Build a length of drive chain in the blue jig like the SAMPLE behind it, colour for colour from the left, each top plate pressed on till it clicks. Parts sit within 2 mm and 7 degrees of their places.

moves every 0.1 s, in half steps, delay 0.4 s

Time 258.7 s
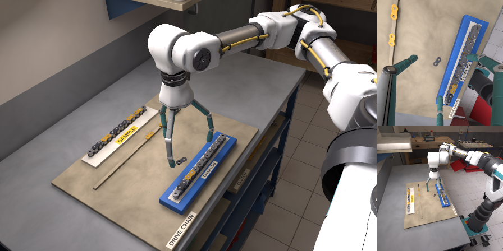C540 R493649412504600497567495426152t500419704i572542700m428541700e573585451

R501498498500506500500t500509500i491494500m509495500
R501498498501514498500t500512500m510494500e503494499
R501498498501526498500t500511499i491495499m509495499
R499496497503536499500t500511499i491495499m509495499
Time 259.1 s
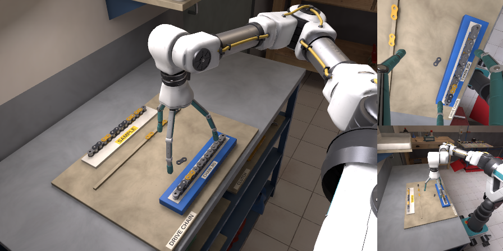C540 R493649412504600497567495426175t500404700i583548700m417548700e573585451

R499498497503544499500t500511500i491495500m509494500
R501498498503548499500t500513500i490494500m511494500
R500498500503550499500t500513500i489494500m511494500
R500498500503552499500t500512500i490494500m510494500
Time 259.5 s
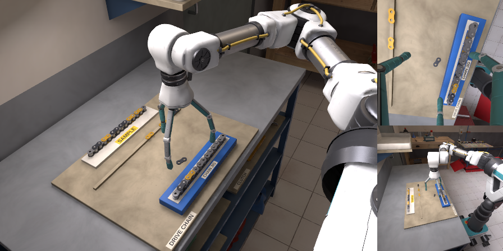C540 R493649412505600497561495421149t500418699i570540700m431540700e573584451

R498498499503552499500t500513500i490494500m511494500
R498498499503552499500t500513500i489494500m511494500
R499498497503552499500t500512500i490494500m511494500e507492500
R499496497503552499500t500512500i490494500m510494500
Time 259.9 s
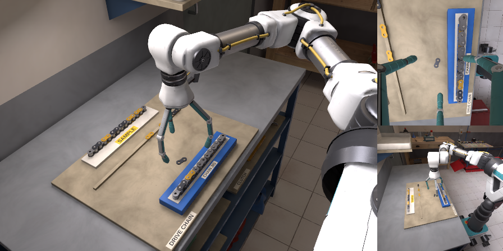C540 R493649413504600498538496408118t500434699i557533699m444533699e573584451

R499496497503552499500t500512500i490494500m510494500
R498496499503552499500t500512500i490494500m510494500
R500498500503552499500t500512500i490494500m510494500
R500498500503552499500t500512500i490494500m510494500
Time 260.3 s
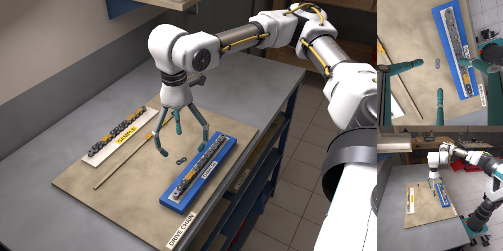C540 R492649413504600498510497401088t500450699i545526699m457525699e573584451

R501498498502552501500t500512500i490494500m510494500
R498498499502552501500t500505500i489494500m510494500
R498498499502552501500t500505500i495498500m504497500
R498498499503552499500i496498500m503498500
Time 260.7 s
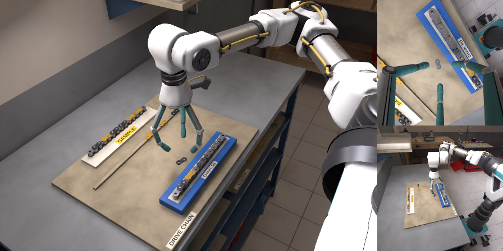C540 R492649413504600498481499402059t500466699i532519700m469518699e573583451

R501498498503552499500t500507499i494496498m506496498
R501498498503552499500t500516495i480488493m520489493e503496499
R501496498503552499500t500504499i495497499m505497499
R498496499500552500500t500495501i505503502m494504502
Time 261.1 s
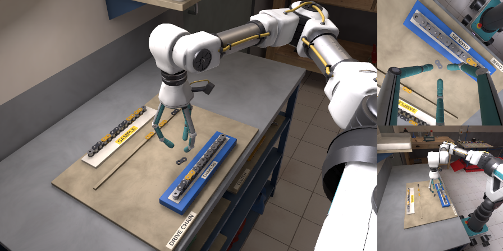C540 R492649413503600498454500411037t500475699i522513700m479512699e574583451

R498496499500552500500t500490503
R498498499502552501500m493504502
R500498500503552499500
R501498498503552499500e507492500
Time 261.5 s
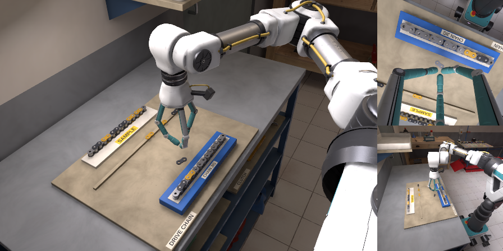C540 R492649414503600499431501428012t500485697i510506696m490505696e574582451

R499498497503552499500
R499496497502552501500
R499498497502552501500
R500498500502552501500
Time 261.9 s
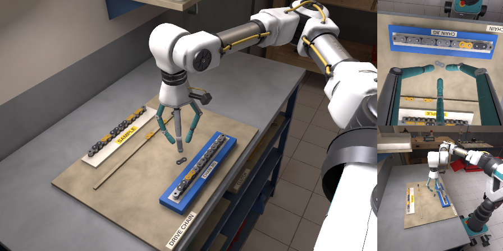C540 R492649414502600499413501451032t500478699i519511699m480511699e574582451

R500500500500552500500
R498502499500552500500
R498504499500552500500
R498508499502552501500
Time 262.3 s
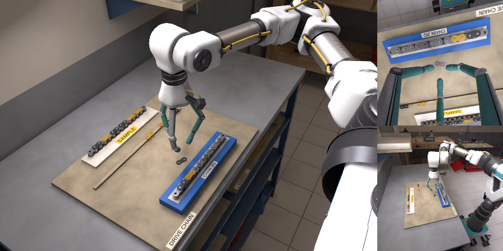C540 R492649414502600499403501478032t500478699i519511699m480511699e574581451

R501514498503552499500
R501518498503552499500
R501520498502552501500e509504501
R498522499502552501500
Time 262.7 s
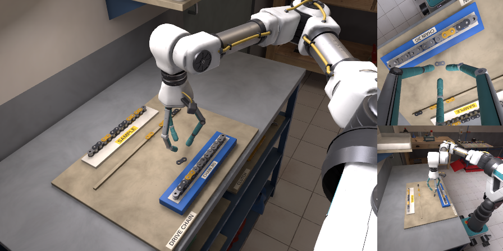C540 R491649414501600499400501506032t500478699i519511699m480511699e574581451

R498520499502552501500
R499522497500552500500
R501522498500552500500
R501520498502552501500
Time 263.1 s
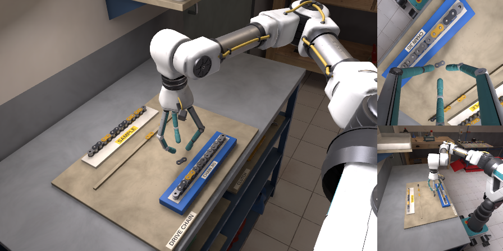C540 R491653415501600500406501534032t500478699i519511699m480511699e574582451

R500518500502552501500
R498514499502548501500
R498510499502538501500
R499506497500528500500
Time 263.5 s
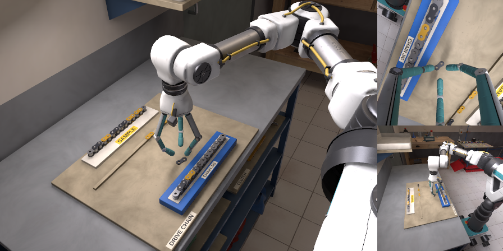C540 R491656415501600500420501560032t500478699i519511699m480511699e575583451

hold
hold
hold
hold
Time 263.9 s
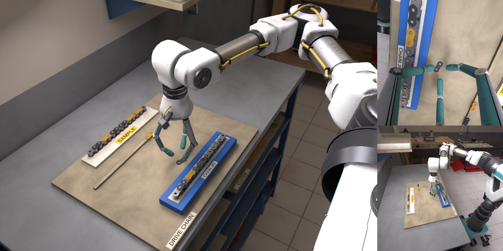C540 R491659415500600500437500578032t500478699i519511699m480511699e575585451

R501500498
R502508497502500501500t500504500i496498500m504498500
R504520498
R504526498t500504500m504498500
R503526499t500504500i496498500m504498500
